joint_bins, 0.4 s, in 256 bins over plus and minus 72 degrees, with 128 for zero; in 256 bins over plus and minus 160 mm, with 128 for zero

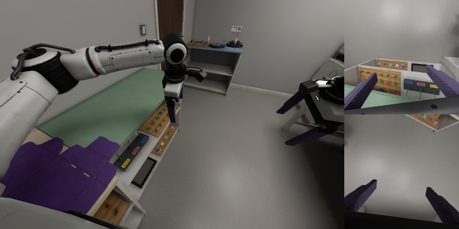R joints 121 52 -120 93 100 -73 -54, 552 -323 1004, 25 0 -97, 97 -1 25, 128. L joints 99 27 -89 89 85 -88 -28, 553 106 1005, 26 0 -97, -97 0 -26, 128. Torso joints 354. Base. Head 15 42. Camera 151 22 1330, 72 19 -67, 26 -97 0

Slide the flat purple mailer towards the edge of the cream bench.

128 128 128 129 128 128 128 255 128 128 128 128 128 128 128 255 128 185 131 135 128 128
